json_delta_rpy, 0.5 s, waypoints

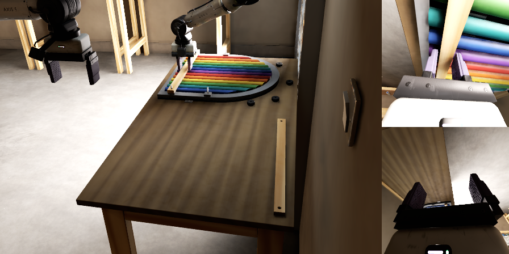R 443 73 298, 0 0 -100, 0 -100 0, 94. L -263 159 48, 0 0 -100, 0 100 0, 32. Base. Camera 1254 589 669, -83 -23 -50, -24 97 -6

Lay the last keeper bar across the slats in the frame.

{"right": {"position": {"x": -0.1, "y": 0.2, "z": 0.0}}, "left": {"position": {"x": 56.0, "y": 39.3, "z": 41.4}, "grip": 0.42}, "base": {"forward": 0.1, "left": 0.0, "turn_left": 0.0}}
